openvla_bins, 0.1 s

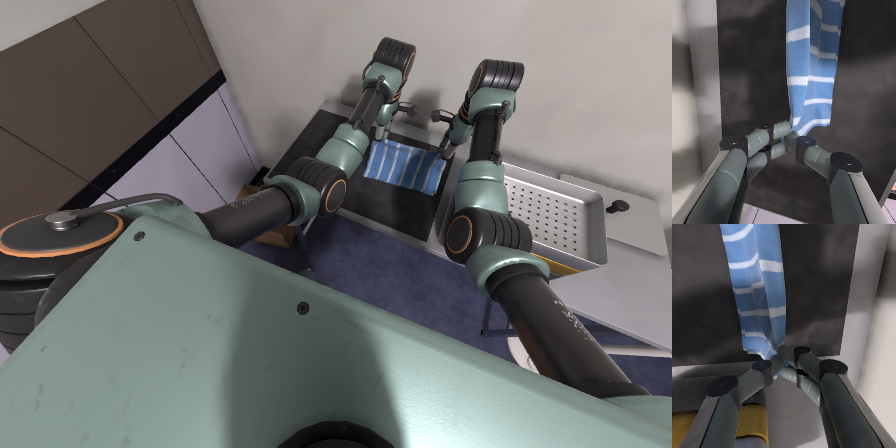R 321 -211 663, 5 28 96, 36 -90 25, 0, tips 0 -8 144, 12 1 146, -12 2 146. L 141 -276 695, 8 28 96, -36 90 -24, 0, tips 0 8 144, 12 -1 145, -12 -2 145. Base. Camera 1426, 0 -45 -89

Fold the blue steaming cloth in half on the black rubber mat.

132 114 119 135 132 127 0 128 128 128 128 128 128 128 128 128 132 114 119 135 130 127 0 128 128 128 128 128 128 128 128 128 128 128 128
